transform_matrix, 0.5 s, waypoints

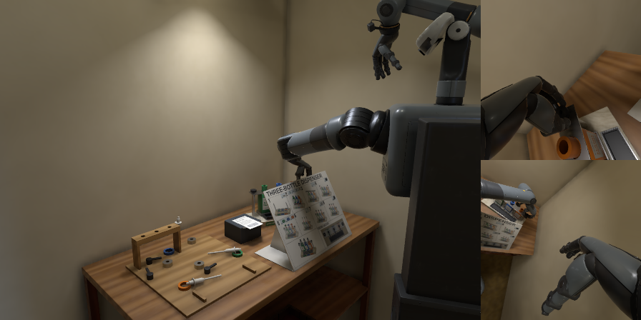R 387 117 691, -7 -39 -92, 89 39 -23, 96, tips 17 -13 122, 29 106 123, 6 107 125, -18 107 121. L 653 438 165, 0 1 -100, -75 67 1, 24, tips 16 -26 124, 25 -66 124, 6 -66 124, -13 -42 57. Base. Camera -967 267 653, 93 29 -23, 29 -96 -1
right matrix: -0.449 0.891 -0.066 0.387 0.833 0.390 -0.393 0.117 -0.325 -0.231 -0.917 0.691; gripper: 0.096; thumb: 0.017 -0.013 0.122; index: 0.029 0.106 0.123; middle: 0.006 0.107 0.125; ring: -0.018 0.107 0.121
left matrix: -0.665 -0.747 -0.003 0.653 -0.747 0.665 0.013 0.438 -0.008 0.011 -1.000 0.165; gripper: 0.024; thumb: 0.016 -0.026 0.124; index: 0.025 -0.066 0.124; middle: 0.006 -0.066 0.124; ring: -0.013 -0.042 0.057
base: 0.000 0.000 0.000

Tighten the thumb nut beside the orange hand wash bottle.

right matrix: -0.449 0.891 -0.066 0.387 0.833 0.390 -0.393 0.117 -0.324 -0.231 -0.917 0.691; index: 0.029 0.106 0.124
left matrix: -0.166 -0.986 -0.007 0.654 -0.986 0.166 0.016 0.439 -0.015 0.009 -1.000 0.164; gripper: 0.032; thumb: 0.017 -0.022 0.124; index: 0.025 -0.071 0.124; middle: 0.006 -0.071 0.124; ring: -0.013 -0.041 0.058
